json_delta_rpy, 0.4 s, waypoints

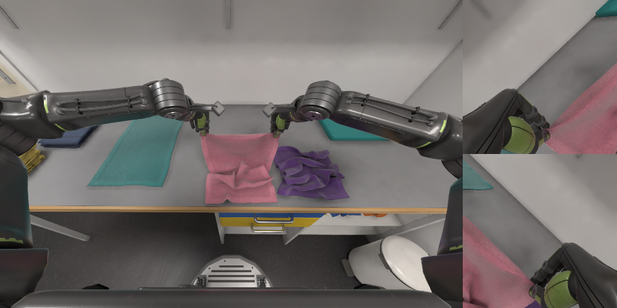R 523 -154 987, 9 2 -100, 98 17 9, 1, tips 16 33 124, 21 48 125, 4 49 126, -13 47 122, -28 49 109. L 525 94 989, 9 -2 -100, -98 18 -9, 0, tips 16 -37 124, 22 -49 125, 4 -49 126, -12 -47 122, -27 -50 110. Base. Head 0 49. Camera 102 0 1347, 66 0 -75, 0 -100 0

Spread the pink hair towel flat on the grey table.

{"right": {"position": {"x": -22.4, "y": -0.8, "z": 46.9}, "rotation": {"roll": 0.1, "pitch": -0.7, "yaw": 0.0}, "grip": 0.00, "thumb": {"thumb_x": 5.9, "thumb_y": 44.6, "thumb_z": -25.0}, "index": {"index_x": -3.0, "index_y": -24.9, "index_z": -13.6}, "middle": {"middle_x": 1.3, "middle_y": -13.7, "middle_z": -7.9}, "little": {"little_x": 0.1, "little_y": 0.8, "little_z": 0.0}}, "left": {"position": {"x": -22.5, "y": -0.6, "z": 46.9}, "rotation": {"roll": 0.0, "pitch": -0.9, "yaw": 0.0}, "thumb": {"thumb_x": 5.7, "thumb_y": -43.6, "thumb_z": -26.0}, "index": {"index_x": -4.2, "index_y": 25.5, "index_z": -14.2}, "middle": {"middle_x": 1.1, "middle_y": 14.7, "middle_z": -8.5}, "ring": {"ring_x": 0.0, "ring_y": -0.7, "ring_z": 0.0}, "little": {"little_x": 0.1, "little_y": 0.0, "little_z": 0.0}}, "base": {"forward": 0.0, "left": 0.2, "turn_left": 0.0}, "head": {"pan": 0.1, "tilt": 0.0}}
